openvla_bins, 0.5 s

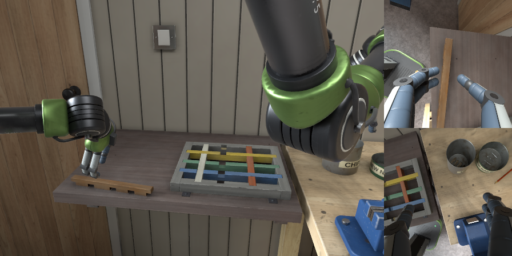R 369 -18 714, 10 77 63, 95 12 -29, 126, tips 0 -75 146, 12 74 147, -12 74 147. L -260 104 787, -25 75 61, 24 -57 79, 34, tips 0 26 145, 12 -25 147, -12 -24 146. Base. Camera 464, -1 -93 -37

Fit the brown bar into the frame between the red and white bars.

128 128 128 128 128 128 255 128 128 128 128 128 128 128 128 128 130 136 136 101 124 134 69 128 128 128 128 128 128 128 128 128 128 128 128
